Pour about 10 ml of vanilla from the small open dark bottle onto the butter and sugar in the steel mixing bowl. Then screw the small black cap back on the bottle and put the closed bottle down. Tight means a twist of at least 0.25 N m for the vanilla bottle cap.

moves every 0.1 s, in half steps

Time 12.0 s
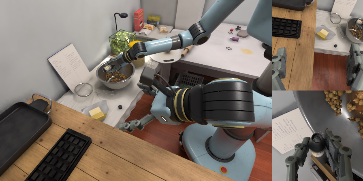C545 R453639430417554510544576452028e578596438 L495583311430556544543484589104e601589308

hold
hold
hold
hold
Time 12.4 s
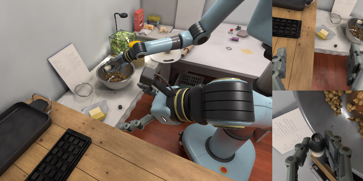C545 R453639430417554510544576452028e578596438 L495583311430556544543484589104e601589308

hold
hold
hold
hold
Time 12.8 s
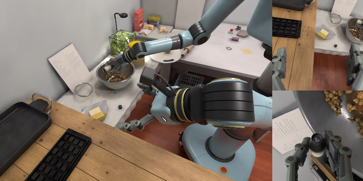C545 R453639430417554510544576452028e578596438 L495583311430556544543484589104e601589308

hold
hold
hold
R503500500513490498500
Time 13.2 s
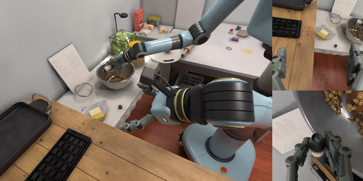C545 R453639430417554510544576453028e578596438 L495583311430556544543484589104e601589308

R506500498529480496500
R508500497545470495500
R509500496553466495500
R510498497557464494500
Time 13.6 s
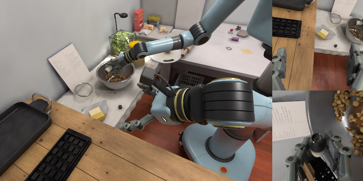C545 R455639429417554510554584490028e579596439 L495583311430556544543484589104e601589308

R512494496557462494500
R518488487559462493500
R526480474559462493500
R539474458559462493500
